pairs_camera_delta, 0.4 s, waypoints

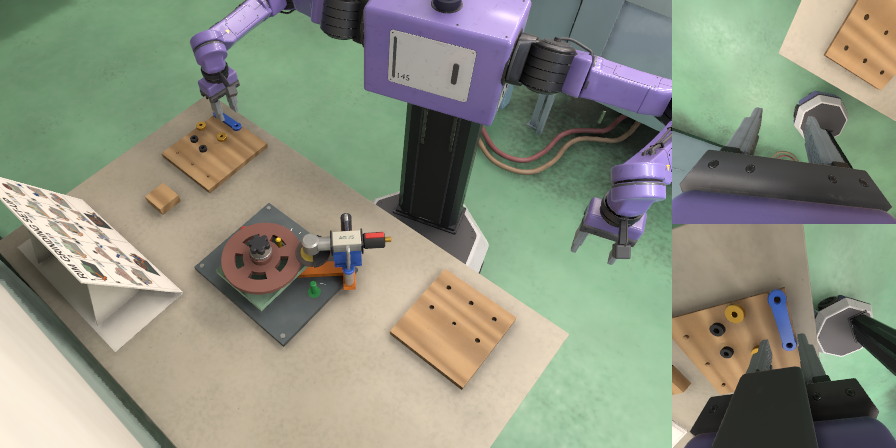R -304 -314 1538, 5 57 82, 71 -60 38, 39. L 506 51 1086, 4 57 82, -91 -33 27, 59. Base. Camera 1965, -4 -57 -82

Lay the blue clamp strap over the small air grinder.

R: position x=-9 y=-5 z=+17 rotation rx=+0.3 ry=-2.3 rz=-2.7 | L: position x=+0 y=+0 z=+0 | base forward=+0 left=+0 turn_left=+0.0
